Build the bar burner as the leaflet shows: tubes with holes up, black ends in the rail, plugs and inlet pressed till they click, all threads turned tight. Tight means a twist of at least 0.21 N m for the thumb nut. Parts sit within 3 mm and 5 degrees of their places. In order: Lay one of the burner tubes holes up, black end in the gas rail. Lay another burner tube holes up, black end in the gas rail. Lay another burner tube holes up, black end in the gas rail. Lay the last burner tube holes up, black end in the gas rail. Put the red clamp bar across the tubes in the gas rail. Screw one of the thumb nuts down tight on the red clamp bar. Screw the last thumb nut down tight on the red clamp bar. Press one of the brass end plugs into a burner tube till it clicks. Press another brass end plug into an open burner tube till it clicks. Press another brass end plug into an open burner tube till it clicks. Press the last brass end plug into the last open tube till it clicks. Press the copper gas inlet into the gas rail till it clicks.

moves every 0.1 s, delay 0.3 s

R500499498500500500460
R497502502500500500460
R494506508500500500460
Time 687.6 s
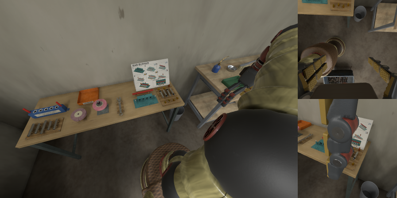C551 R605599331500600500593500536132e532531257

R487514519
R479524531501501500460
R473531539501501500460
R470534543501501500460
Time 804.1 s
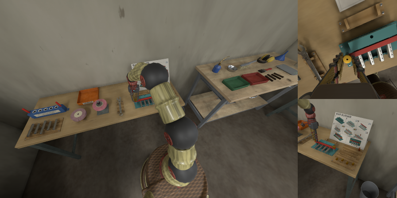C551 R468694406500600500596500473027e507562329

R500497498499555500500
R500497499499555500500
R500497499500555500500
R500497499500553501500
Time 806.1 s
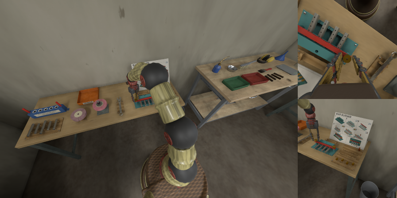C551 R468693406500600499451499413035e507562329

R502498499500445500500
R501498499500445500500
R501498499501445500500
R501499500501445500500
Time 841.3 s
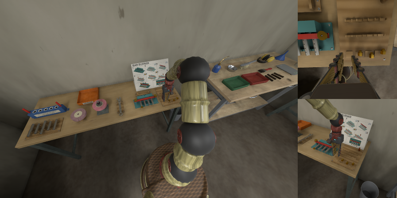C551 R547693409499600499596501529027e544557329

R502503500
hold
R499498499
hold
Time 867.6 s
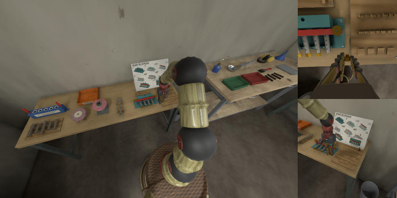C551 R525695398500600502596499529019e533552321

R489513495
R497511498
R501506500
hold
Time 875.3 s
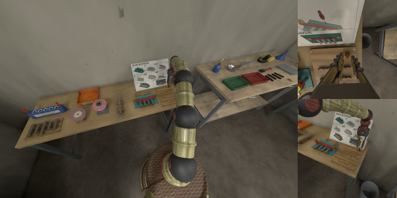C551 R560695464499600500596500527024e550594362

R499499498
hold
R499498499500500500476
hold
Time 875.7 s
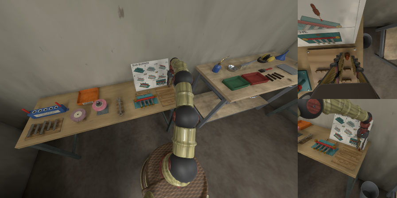C551 R560697463499600500596500527024e550595363

hold
hold
hold
hold
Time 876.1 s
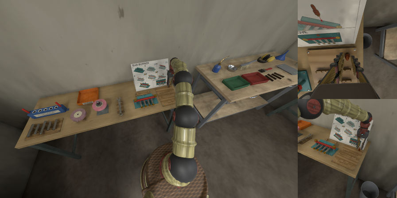C551 R560698464499600500596501527024e550595363

hold
hold
hold
hold
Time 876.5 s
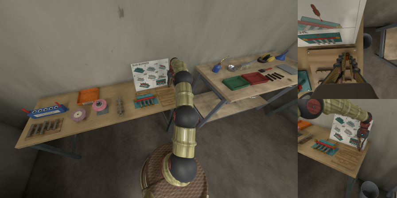C551 R560698464499600500596501527009e550595363

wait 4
R499497497
hold
R499497497
hold
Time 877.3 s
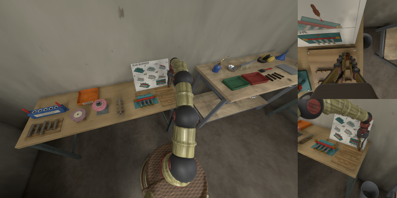C551 R560698464499600500596501527009e550595363

hold
R498490497
R496484496
R488479491
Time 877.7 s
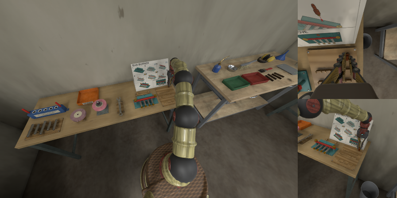C551 R560697463500600501596500527009e550594362

R477480485
R462483477
R451488470
R446491467
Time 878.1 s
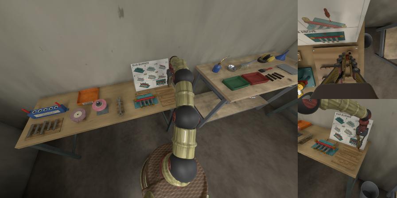C551 R555691460499600501596500527009e547588359

R445493467499500500500
R445494467
R445495467
R445494466
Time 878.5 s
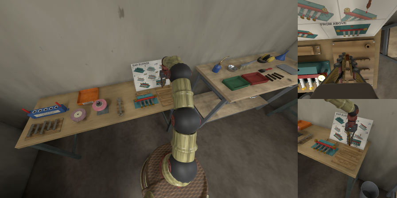C551 R533687448500600501596499527009e536574350

R445494466
R448494468
R452495471
R461497476
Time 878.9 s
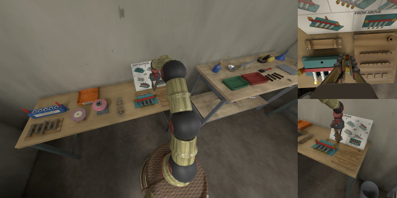C551 R509685433501600500596499527009e526566341

R471498482
R483501489
R493503495
R499502498
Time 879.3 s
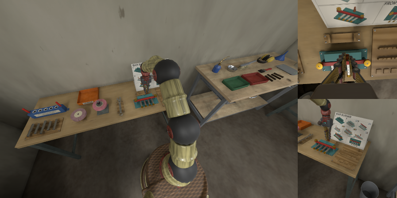C551 R492684423501600500596499527009e518562335

hold
hold
R501498499
hold
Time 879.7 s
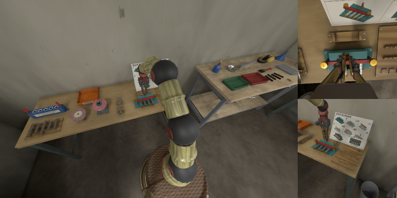C551 R490686422500600500596500527009e517563335

R501499500
R502499500
hold
hold
hold
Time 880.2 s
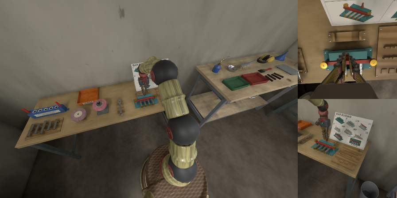C551 R490686422500600500596500527009e517563335

R501499499
R502500500
R502501500
R502501499
R501501499
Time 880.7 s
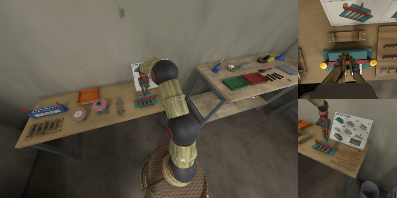C551 R490686422500600500596500527009e517563335

R501502499
R501503499
R501504499
R501504499
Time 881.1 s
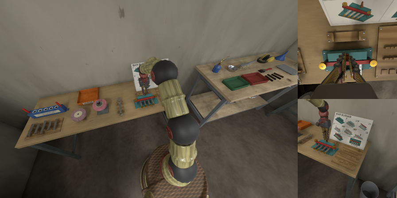C551 R490688422500600500596500527009e517563336

R501504498
R501504498
R502506497
R502508496499500500500
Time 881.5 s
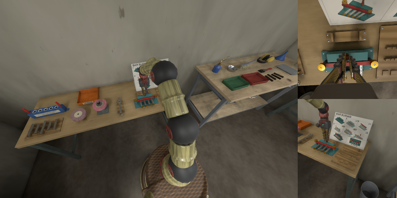C551 R490690422500600500596500527009e517564336

R502511496
R502513495
R502514494
R502516493
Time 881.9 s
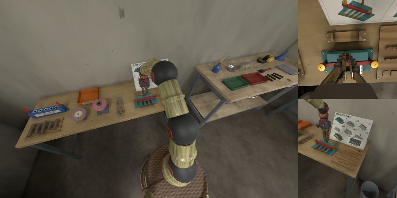C551 R490690423500600501596500527009e517564337

R501499500500500500500
R501499499499500500500
hold
hold
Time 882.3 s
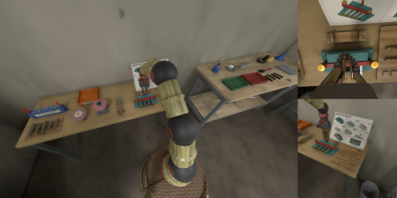C551 R490690423500600501596500527009e517564337

hold
hold
R500499499499500500517
hold
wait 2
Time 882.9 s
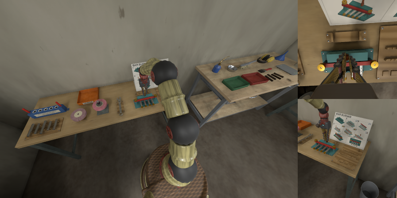C551 R490690422500600500596500527009e517564337

R501498498
hold
hold
hold
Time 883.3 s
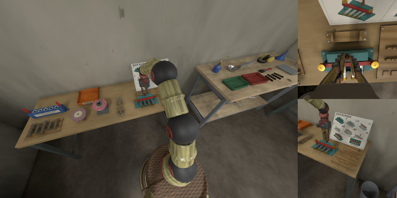C551 R490690422500600499596500527025e517564336

R501489500
R501478499
R502465495
R504459488
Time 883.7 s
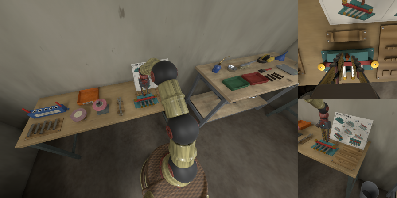C551 R490690422500600499596500527026e517564336

R507463478
R510474470
R509485473499500499500
R506493482
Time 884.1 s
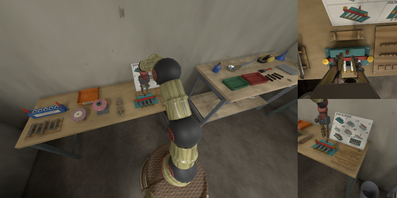C551 R491675419500600500596500527026e520555327

R503498492
hold
hold
hold
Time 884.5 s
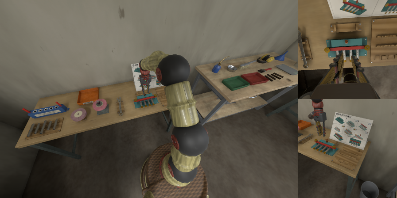C551 R494670410500600500596500527026e522550322

hold
R502498498
hold
R501498499
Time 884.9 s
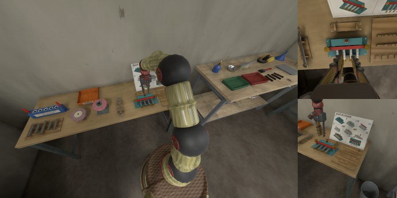C551 R494670409501600499596500527026e522550321

hold
hold
hold
hold
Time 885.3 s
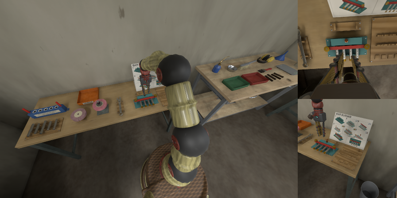C551 R494670409500600499596500527026e522550321

hold
hold
hold
hold
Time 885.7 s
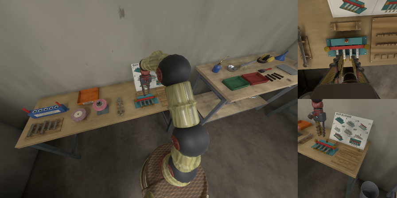C551 R494670409501600499596500527026e522550321

hold
hold
hold
hold
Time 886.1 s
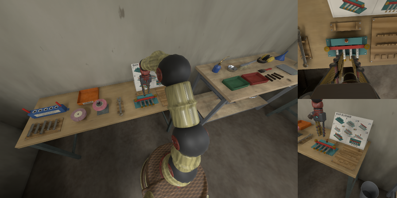C551 R494670409501600499596500527026e522550321

done
